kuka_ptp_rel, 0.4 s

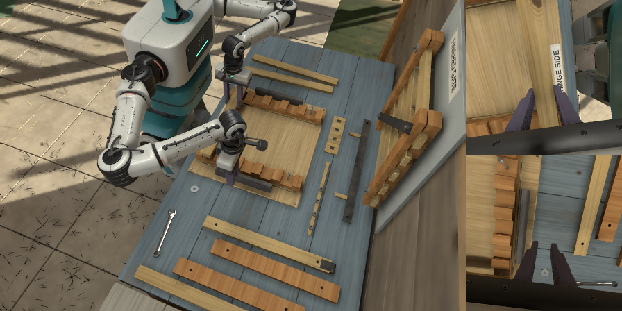R joints 90 71 -82 117 93 -97 46, 391 -330 129, 0 0 -100, 0 -100 0, 26. L joints 87 16 -87 129 89 -93 23, 256 22 90, 0 0 -100, -100 1 0, 39. Torso joints 362. Base. Camera 594 -849 1023, -21 55 -81, 93 36 0

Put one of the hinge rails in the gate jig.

L: PTP_REL {A1 -0.94, A2 -0.09, A3 -1.24, A4 -0.21, A5 -1.65, A6 0.60, A7 -0.13}
L: GRIP(28.5)
